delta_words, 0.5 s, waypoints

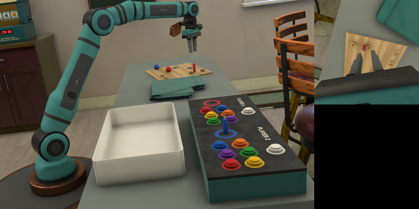R 161 347 1918, 0 100 -1, -73 -1 -68, 25. Base. Camera 1238, -4 32 95, 99 12 0

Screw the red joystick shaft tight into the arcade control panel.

R down 81 away 18 ccw 9
